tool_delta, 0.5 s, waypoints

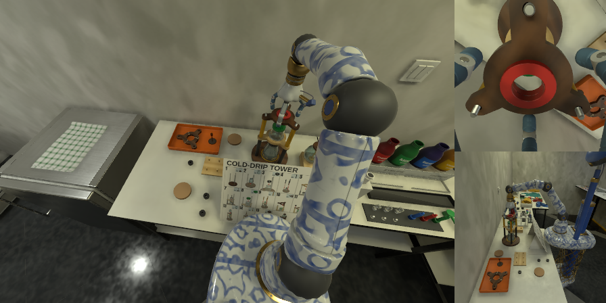R 229 471 542, 0 100 0, -100 0 -6, 106, tips 0 -62 146, 52 30 147, -53 29 147. Base. Head 8 53. Camera 776, 0 80 60, 100 0 0

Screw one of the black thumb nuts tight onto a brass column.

R501500481500500500503t500500500i503502500m498502500
